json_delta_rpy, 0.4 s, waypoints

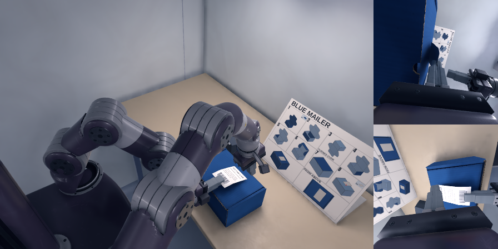R 570 -3 209, 24 0 -97, -97 0 -24, 0. L 488 61 141, 100 1 -4, 4 0 100, 0. Base. Camera 77 -409 951, 38 65 -66, 85 -53 -3

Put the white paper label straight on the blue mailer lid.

{"right": {"position": {"x": -0.1, "y": 0.9, "z": 0.1}}, "left": {"position": {"x": -2.3, "y": -0.2, "z": -3.9}, "rotation": {"roll": -0.1, "pitch": 5.8, "yaw": -0.1}}, "base": {"forward": 0.6, "left": -0.5, "turn_left": 0.0}}
